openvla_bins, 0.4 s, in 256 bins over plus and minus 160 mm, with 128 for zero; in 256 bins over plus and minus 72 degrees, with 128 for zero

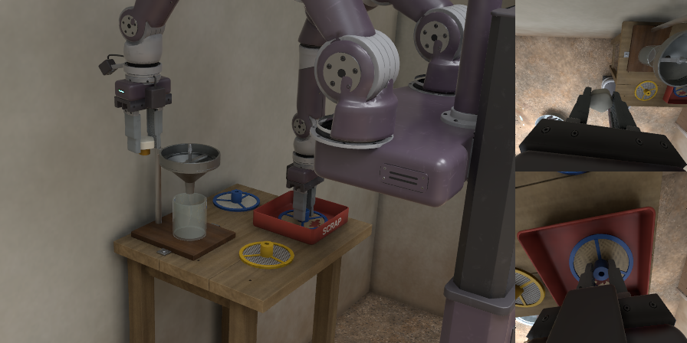R 110 99 1776, -4 93 36, 57 -27 78, 27. L -213 -53 1391, -4 93 35, 70 -23 68, 36. Base. Camera 746, 4 -93 -36

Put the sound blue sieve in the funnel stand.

128 128 128 128 128 128 141 128 128 128 128 128 128 2 128 128 128
